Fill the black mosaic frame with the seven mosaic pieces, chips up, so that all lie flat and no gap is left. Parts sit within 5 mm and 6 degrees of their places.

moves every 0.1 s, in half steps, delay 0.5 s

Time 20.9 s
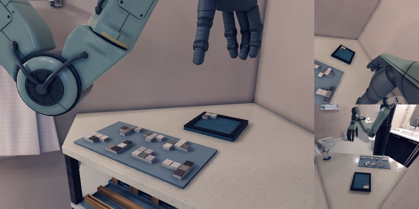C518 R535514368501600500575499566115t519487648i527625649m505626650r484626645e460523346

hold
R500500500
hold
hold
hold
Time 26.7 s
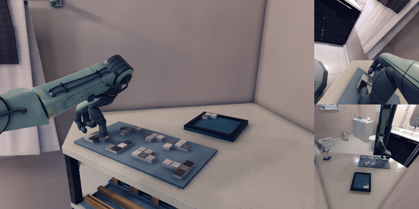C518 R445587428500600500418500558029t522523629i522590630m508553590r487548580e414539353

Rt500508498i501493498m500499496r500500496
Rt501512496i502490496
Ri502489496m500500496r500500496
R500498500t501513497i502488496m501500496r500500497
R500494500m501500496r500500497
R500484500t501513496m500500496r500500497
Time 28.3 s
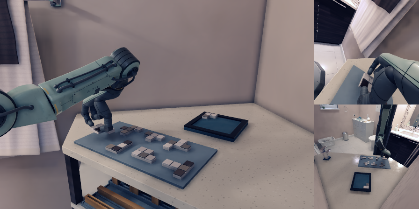C518 R453581429500600500424500565025t522525630i523587631m508552577r487550569e418539356

R620500518499546497500
R620498518501546496500
R620498518501546496500
R621500516500546496500
R620500518500546496500
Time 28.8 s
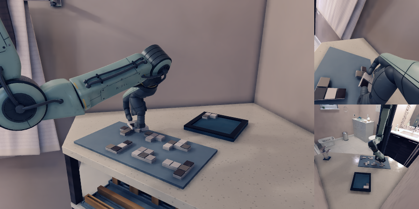C518 R484580434500600500457500590026t522525630i523587631m508554576r487552568e431536363

R620500518501546496500
R620498518501546496500
R620498518500546496500
R618500517500544496500
R604506516500540496500
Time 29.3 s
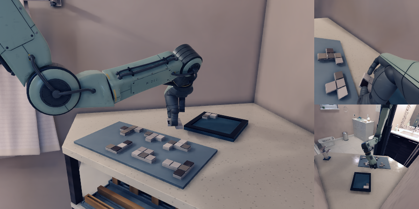C518 R517580439500600499498501600026t522525630i523587631m508554576r487552568e448530369

R585510515500534494500
R556514510500522494500
R532514506501512496500
R511512504
R501508503
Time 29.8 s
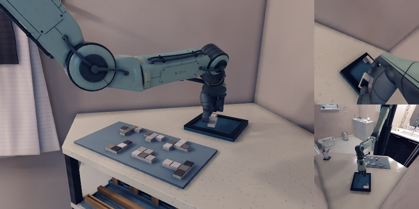C518 R553580445500600499544501590026t522525630i523587631m508554576r487552568e469516379

hold
hold
hold
R500500500
R500502500
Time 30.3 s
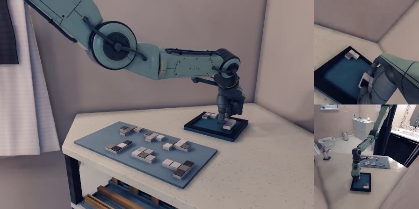C518 R564583447501600499557500583026t522525630i523587631m508554576r487552568e475510382

R500504500499500502500
R500506500
R500506500
R500506500
R500506500
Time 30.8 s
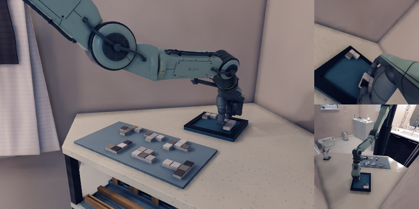C518 R564584447502600499556500583026t522525630i523587631m508554576r487552568e475510382

R501508498
R501510496
R501510496
R499510497
hold
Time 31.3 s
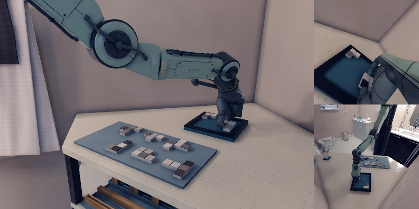C518 R564586447501600499556500583026t522525630i523587631m508554576r487552568e476509382

R500500500
hold
hold
Rt500506498i501494498
Rt500499500i500499500
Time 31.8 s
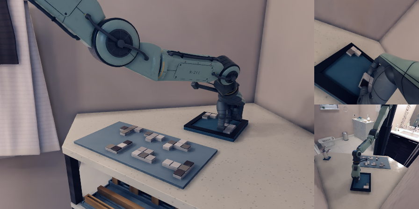C518 R564588447501600499556500583026t522525629i523587631m508554576r487552568e477508382

Ri500501500
Rt500499500
Rt500499500i500502500
Rt500498500i500503500m500499502r500499502
Ri499502500m500499506r500498506
Rm500498509r500499506
R500498500t499500499m500499509r500499507
R500496500m500500506r500499506
R500490500m500500504r500498505
R500480500
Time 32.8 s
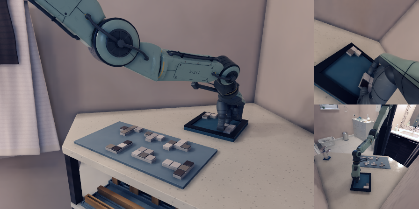C518 R564588447501600499556500583030t522523630i523589631m508554577r487551569e477508382

R491472501500496500500
R475470498500488500500
R451474500499476502500
R425482500499464502500
R404492502499452502500
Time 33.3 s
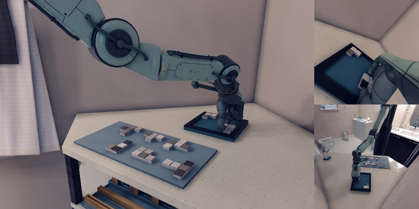C518 R564587447501600499556500583029t521523629i522590631m508552588r487549579e476509382

R389498503499446502500
R383500502501442503500
R379502501500440504500
R379502501499440504500
R379502501499440504500
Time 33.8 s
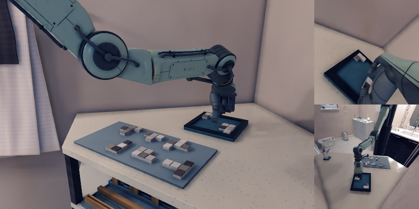C518 R554580446501600499542500591029t521523629i522590631m508552589r487548580e469516379

R379502501500440504500
R381502502500440504500
R381502502499442504500
R381502502499442504500
R388508500500444504500
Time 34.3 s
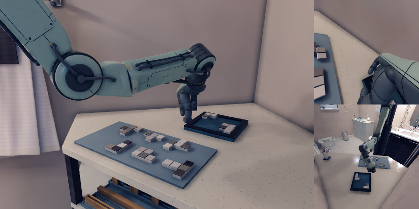C518 R523580446502600499489501599029t521523629i522590631m508552589r487548580e455526375

R404516502501452503500
R428522503499464502500
R454524501499478504500
R477520499499488502500
R492512499
